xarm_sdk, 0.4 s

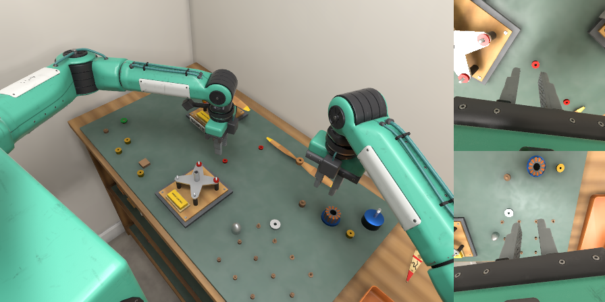R 564 -238 215, -1 0 -100, -2 -100 0, 25. L 603 83 93, -1 0 -100, 96 27 -1, 29. Base. Camera 109 -305 769, 54 40 -74, 61 -79 1
right.set_servo_cartesian([563.8, -238.2, 215.1, 179.8, 0.4, -1.3])
right.set_gripper_position(190)
left.set_servo_cartesian([602.7, 83.2, 93.3, -179.4, -0.2, 105.5])
left.set_gripper_position(221)
base.move(0.0, 0.0, 0.0)

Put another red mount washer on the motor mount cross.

right.set_servo_cartesian([563.0, -238.1, 215.5, 179.8, 0.3, -1.3])
left.set_servo_cartesian([619.3, 79.9, 54.7, -179.8, 0.0, 109.5])
base.move(0.0, -0.1, 0.0)
